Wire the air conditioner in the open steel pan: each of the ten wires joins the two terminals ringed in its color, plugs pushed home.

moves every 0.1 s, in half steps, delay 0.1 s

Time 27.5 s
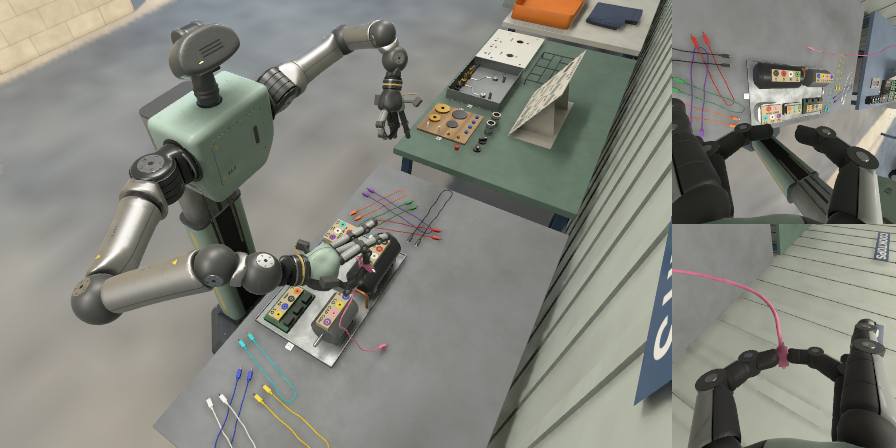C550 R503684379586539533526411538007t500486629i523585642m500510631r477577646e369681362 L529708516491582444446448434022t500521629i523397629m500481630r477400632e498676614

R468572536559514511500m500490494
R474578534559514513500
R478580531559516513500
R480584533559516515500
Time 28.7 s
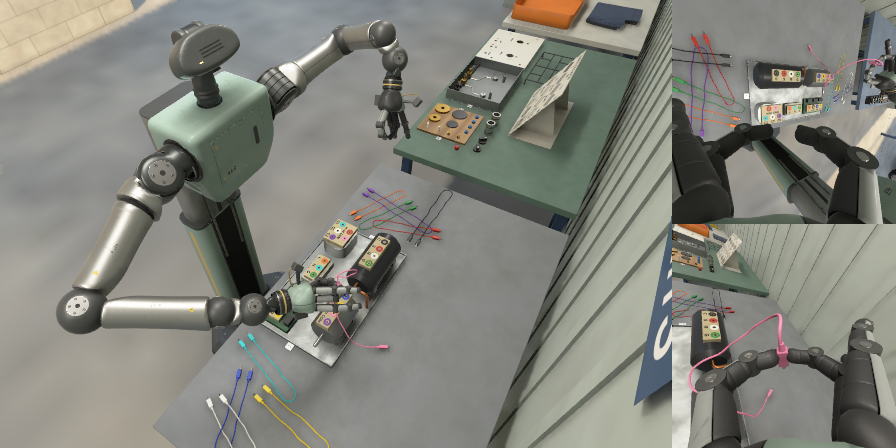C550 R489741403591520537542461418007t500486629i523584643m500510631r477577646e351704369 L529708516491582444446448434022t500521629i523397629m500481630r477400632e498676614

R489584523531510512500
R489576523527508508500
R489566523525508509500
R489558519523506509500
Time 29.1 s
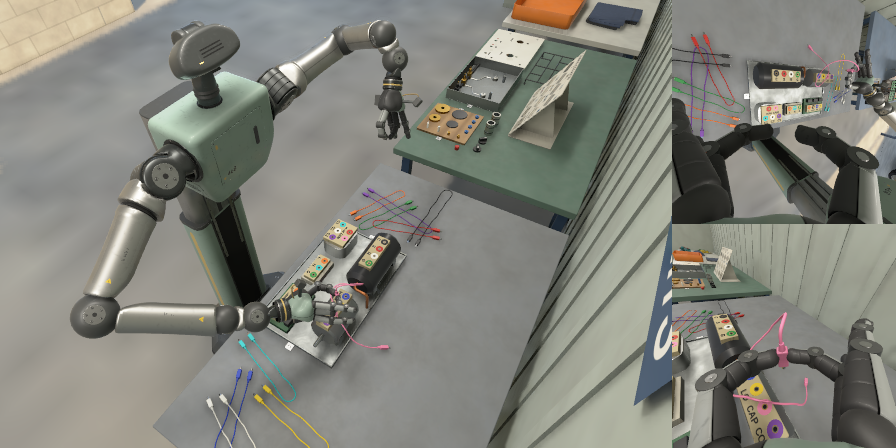C550 R487757407592519536539483410007t500486629i523584643m500510631r477577646e353711370 L529708516491582444446448434022t500521629i523397629m500481630r477400632e498676614

R493548512516504505500
R496546506510504503500
R498536502
R498524500
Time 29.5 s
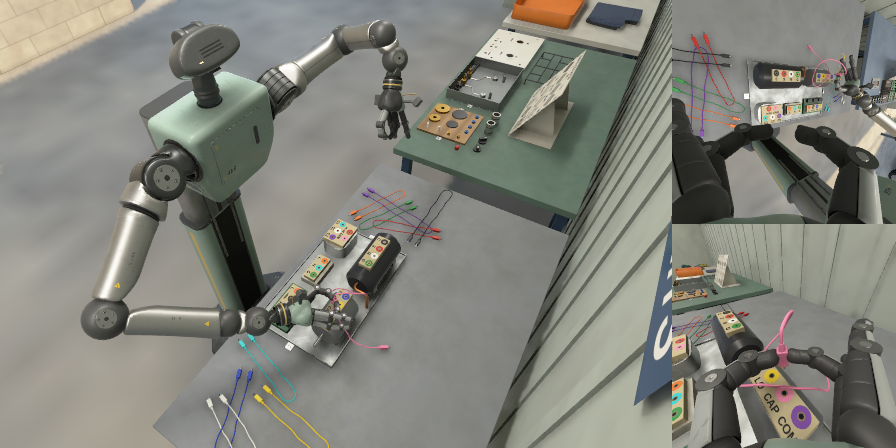C550 R486769410592519535536497407007t500486629i523584643m500510631r477577646e354717373 L529708516491582444446448434022t500521629i523397629m500481630r477400632e498676614

hold
hold
hold
hold
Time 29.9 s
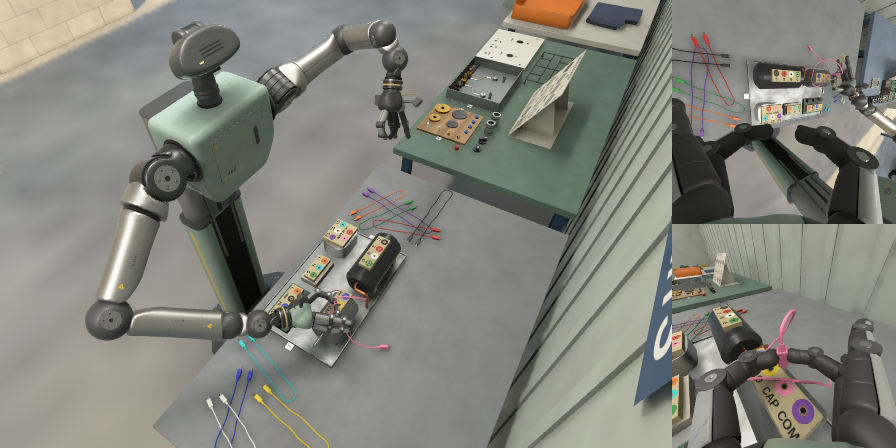C550 R486772410592519534535497407007t500486629i523584643m500510631r477577646e355719373 L529708516491582444446448434022t500521629i523397629m500481630r477400632e498676614

hold
hold
R500498498
hold
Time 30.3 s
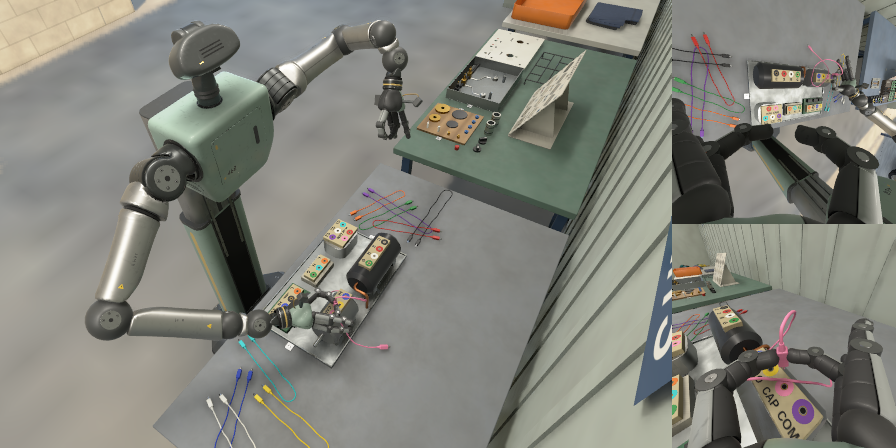C550 R486772410592519534535497407007t500486629i523584643m500510631r477577646e355719373 L529708516491582444446448434022t500521629i523397629m500481630r477400632e498676614

hold
hold
R496500502
R490504501498500508500t500509495i500506496m500486491r500501499
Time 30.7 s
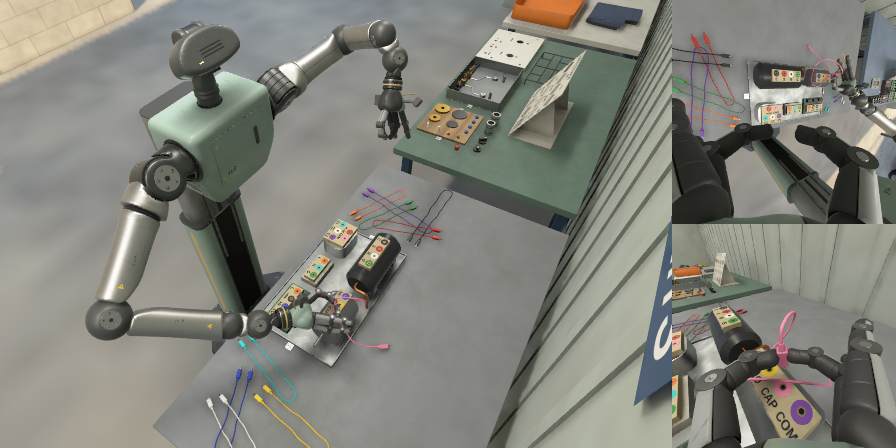C550 R486772409592519534535497407007t500486629i523584643m500510631r477577646e355719373 L529708516491582444446448434022t500521629i523397629m500481630r477400632e498676614

R484508499499500516500t500510494m500483489
R484512499499500514500t500511494i500505497m500482489
R490516499498500508500
R494514500e508498498
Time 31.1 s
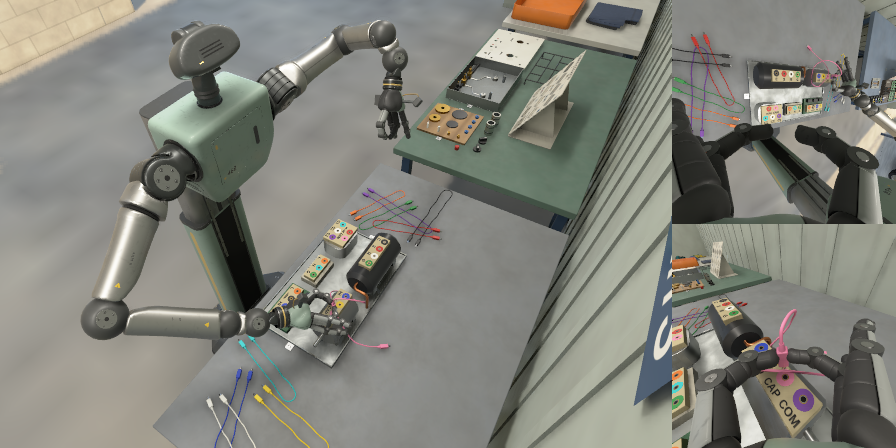C550 R484774409590526534536499407006t500486629i523585642m500510631r477578645e354717373 L529708516491582444446448434022t500521629i523397629m500481630r477400632e498676614

R498510500
R498508500
R498510500
R498512500
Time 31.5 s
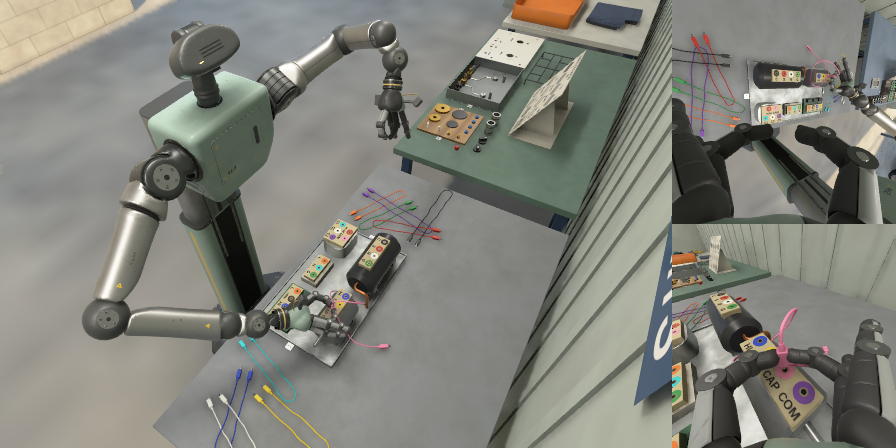C550 R484777409590528534536499407006t500486629i523588641m500510631r477578645e355717372 L529708516491582444446448434022t500521629i523397629m500481630r477400632e498676614

R498514502
Rt500512492m500481487r500499500
R496508500500500502500t500514491m500477484
Rt500516489m500474481
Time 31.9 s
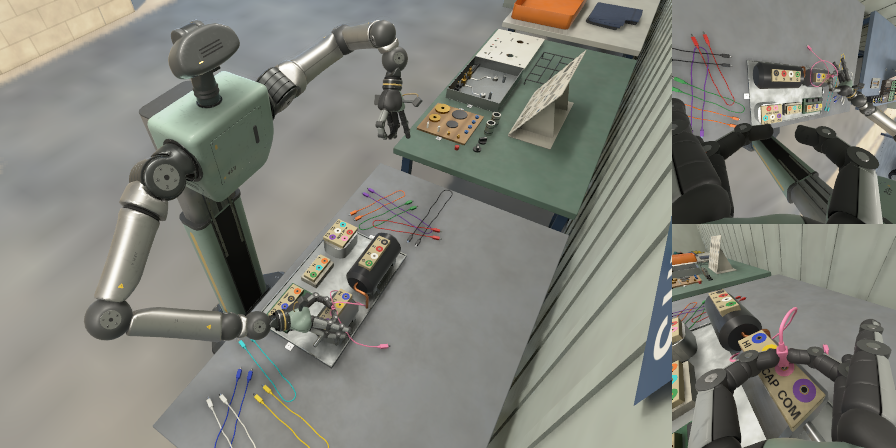C550 R484779409590527534536499407006t500486628i523588640m500510631r477578645e355718373 L529708516491582444446448434022t500521629i523397629m500481630r477400632e498676614

Rt500518487m500472477
Rt500520486m500469474
Rt500522484m500467471
hold
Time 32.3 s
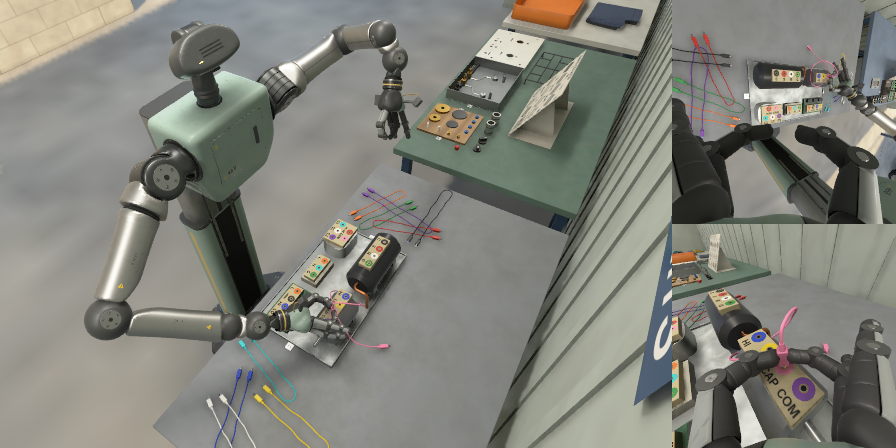C550 R484779409590528534536499407006t500486628i523588640m500510631r477577645e355718373 L529708516491582444446448434022t500521629i523397629m500481630r477400632e498676614

Rm500467470
R498510502500500502500
R498514502
R496518502498500504500
R496520500
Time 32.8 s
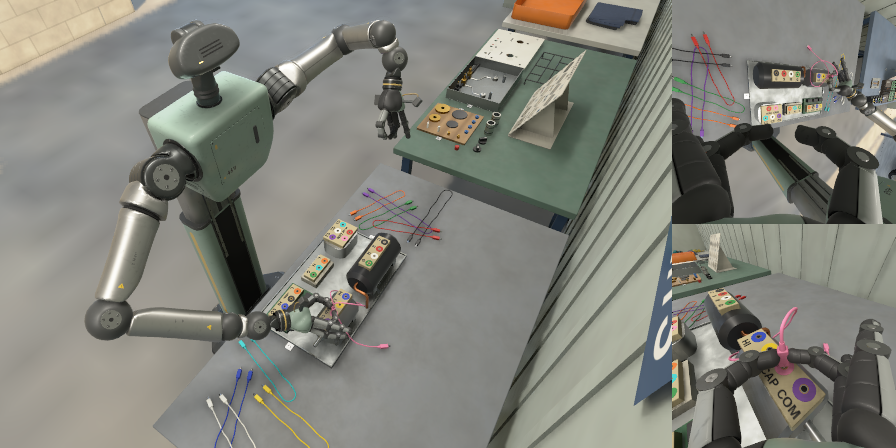C550 R484779409590528534536499407006t500487629i523588640m500510631r477577645e356718373 L529708516491582444446448434022t500521629i523397629m500481630r477400632e498676614

R496520500500500500500
R496514500502500498500
R496510500499500510500
R498510502495500518500
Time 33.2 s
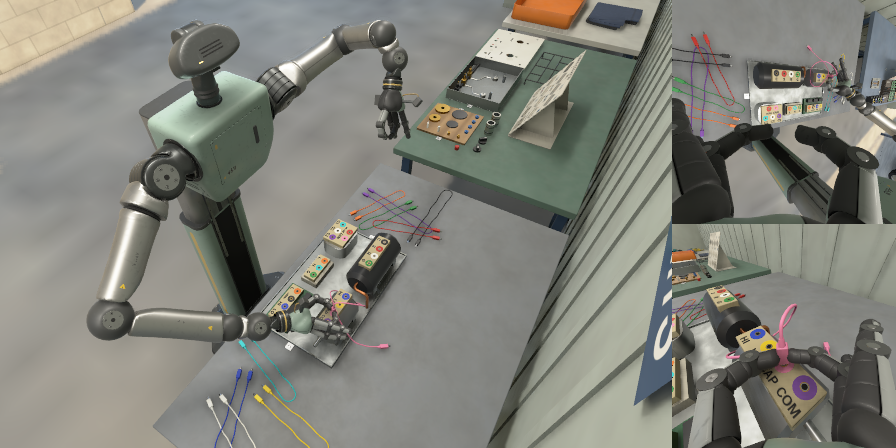C550 R484781409590528534536498407006t500487629i523588640m500510631r477577645e356719373 L529708516491582444446448434022t500521629i523397629m500481630r477400632e498676614

R498506502497500510500
R496506500502500496500
hold
hold
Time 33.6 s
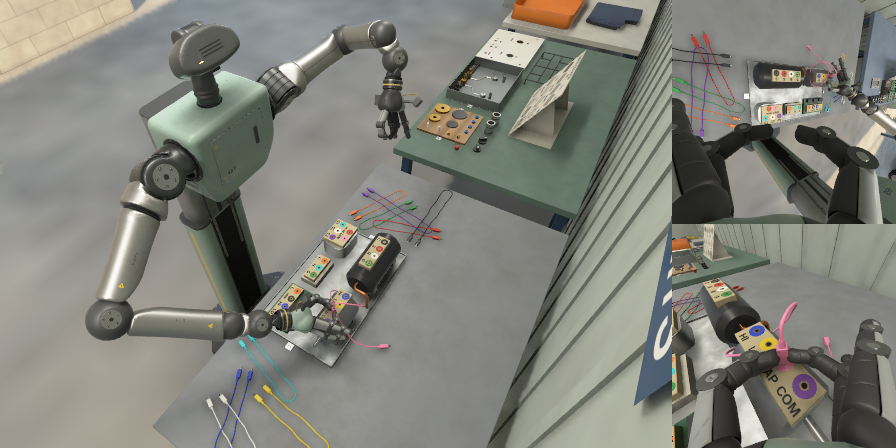C550 R484782409588532534536499407006t500487629i523588640m500510631r477577645e356718373 L529708516491582444446448434022t500521629i523397629m500481630r477400632e498676614

hold
R496500502t500520484m500468472
R498498500t500518487m500471476
R500496496t500517488m500472478
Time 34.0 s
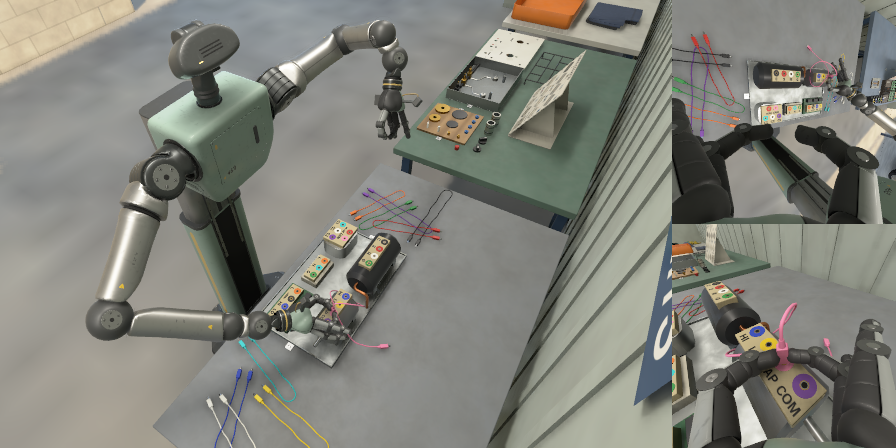C550 R484781409589532534536499407006t500487629i523588640m500510631r477577645e356718373 L529708516491582444446448434022t500521629i523397629m500481630r477400632e498676614

R500496494t500516489m500474480
R502496494t500513491i500499500m500478484r500499501
R502496494t500512492m500480486
Rt500513491m500479485r500500501
